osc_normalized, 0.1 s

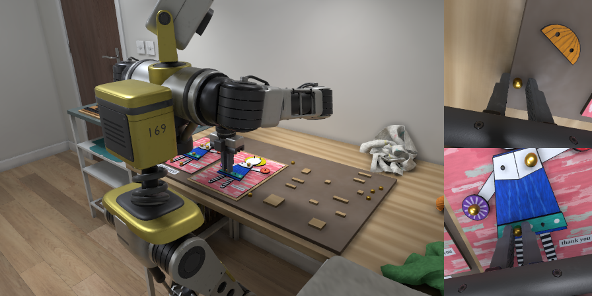R 275 54 44, 0 0 -100, 7 -100 0, 12. L 565 357 24, 0 0 -100, -100 -8 0, 24. Base. Camera -427 -668 555, 63 67 -40, 72 -70 -3

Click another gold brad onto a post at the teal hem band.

[-0.001, -0.001, -0.002, 0.000, 0.000, 0.000, 0.60, 0.004, 0.001, -0.004, 0.000, 0.000, 0.000, 1.00, 0.000, 0.000, 0.000]
